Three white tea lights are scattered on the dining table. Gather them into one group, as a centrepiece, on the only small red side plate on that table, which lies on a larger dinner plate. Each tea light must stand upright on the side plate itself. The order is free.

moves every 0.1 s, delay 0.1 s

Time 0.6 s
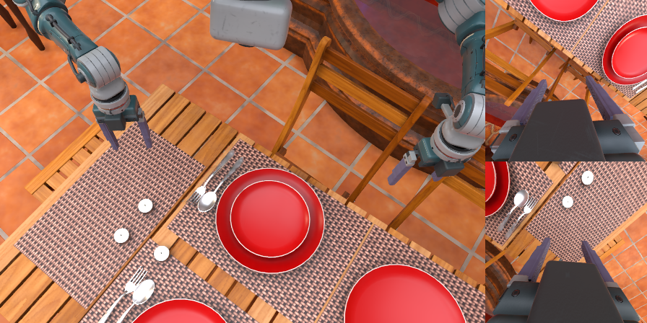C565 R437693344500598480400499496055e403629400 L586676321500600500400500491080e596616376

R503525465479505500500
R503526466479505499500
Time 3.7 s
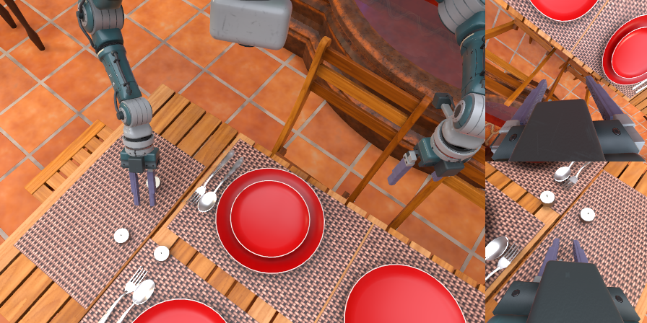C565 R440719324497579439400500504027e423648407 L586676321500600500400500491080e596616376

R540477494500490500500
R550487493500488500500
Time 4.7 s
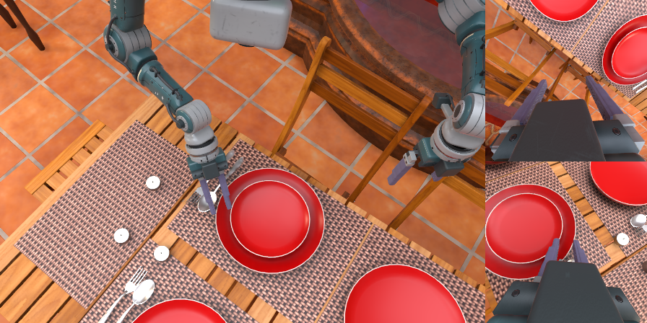C565 R492712316524579443408500462027e441654390 L586676321500600500400500491080e596616376

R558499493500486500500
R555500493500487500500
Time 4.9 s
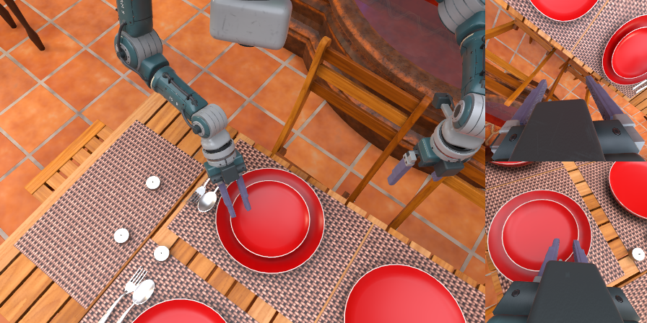C565 R506712314530579446413500451027e448654386 L586676321500600500400500491080e596616376

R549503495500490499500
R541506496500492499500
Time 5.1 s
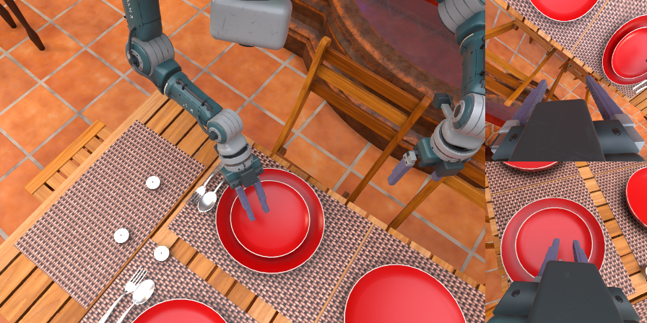C565 R514712313533579448415500447027e455652382 L586676321500600500400500491080e596616376

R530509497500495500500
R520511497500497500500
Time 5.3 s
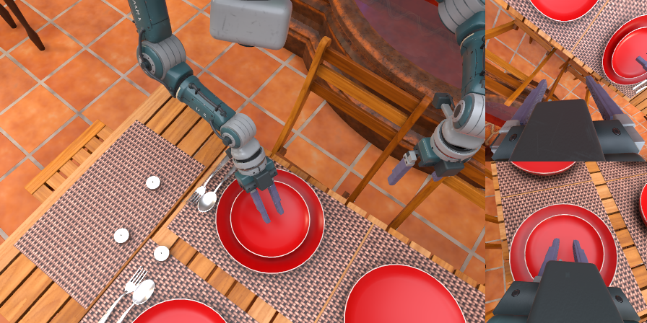C565 R520714312535579449418500443027e460651379 L586676321500600500400500491080e596616376

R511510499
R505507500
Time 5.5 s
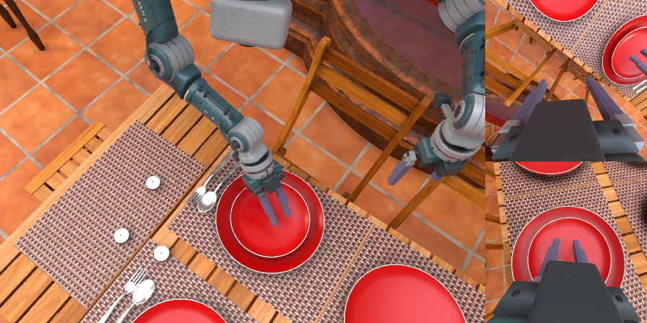C565 R523716312535579449418500443027e464650378 L586676321500600500400500491080e596616376

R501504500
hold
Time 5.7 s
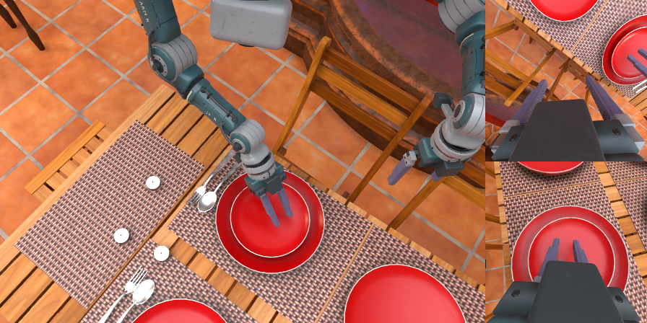C565 R523717312535579450418500443027e464650378 L586676321500600500400500491080e596616376

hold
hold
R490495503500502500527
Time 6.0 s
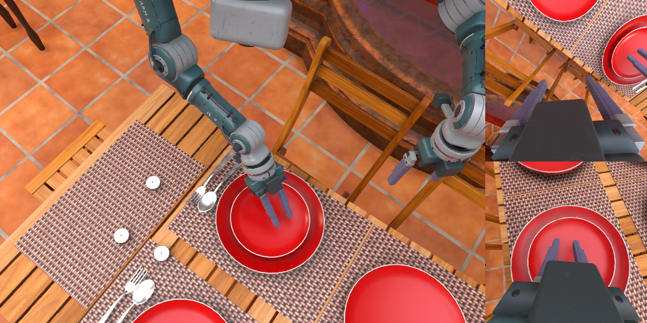C565 R523717312535579449418500443027e464650378 L586676321500600500400500491080e596616376

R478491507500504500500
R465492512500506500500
